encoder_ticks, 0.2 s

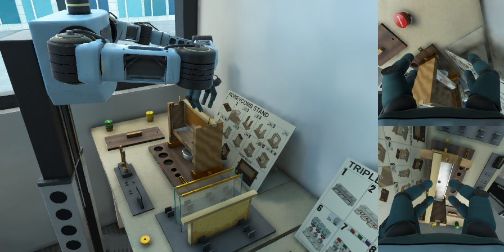R joints 85 11 -91 92 -96 87 51, 427 43 310, 2 1 -100, -86 -51 -2, 29, tips 19 -23 131, 19 23 131, -19 23 131, -19 -23 131. L joints 64 62 -78 79 -84 78 -5, 485 353 221, -9 -25 -96, 95 -32 0, 100, tips 19 58 131, 19 -58 131, -19 -58 131, -19 58 132. Torso joints 860. Base. Camera 242 -854 717, 13 87 -48, 99 -15 0
3016,2168,1012,3089,955,3038,2625,29,19,-23,131,19,23,131,-19,23,131,-19,-23,131,2778,2754,1164,2950,1088,2939,1994,100,19,58,131,19,-58,131,-19,-58,131,-19,58,132,860,0,0,2048

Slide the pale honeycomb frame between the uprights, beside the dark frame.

3020,2352,1007,3240,951,3023,2410,31,19,-23,131,19,24,131,-19,23,131,-19,-24,131,2776,2758,1165,2955,1087,2933,1995,100,19,59,131,19,-58,131,-19,-59,131,-19,58,132,860,0,0,2048
